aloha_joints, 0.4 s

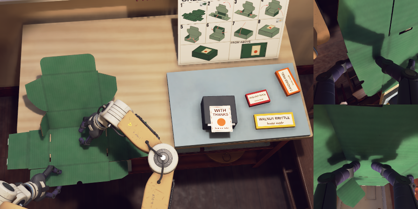R joints 105 20 -91 71 -64 29 -34, 497 -57 21, -4 59 -81, -100 -7 0, 20, tips 0 -18 146, 0 18 147. L joints 135 4 -115 138 -46 -22 34, 333 23 5, 39 -38 -84, 90 -2 43, 35, tips 0 26 146, 0 -26 147. Torso joints 275. Base. Camera 65 -317 1389, 37 -2 -93, -3 -100 1
[2.363, 0.061, -2.000, 2.410, -0.798, -0.385, 0.587, 0.28, 0.000, 0.026, 0.146, 0.000, -0.026, 0.147, 1.824, 0.348, -1.597, 1.237, -1.110, 0.502, -0.593, 0.16, 0.000, -0.018, 0.146, 0.000, 0.018, 0.147, 0.275, 0.000, 0.000, 0.000]

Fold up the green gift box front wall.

[2.360, 0.069, -2.000, 2.402, -0.795, -0.377, 0.574, 0.27, 0.000, 0.025, 0.146, 0.000, -0.025, 0.147, 1.811, 0.350, -1.597, 1.243, -1.102, 0.491, -0.595, 0.16, 0.000, -0.019, 0.147, 0.000, 0.018, 0.147, 0.275, 0.000, 0.000, 0.000]
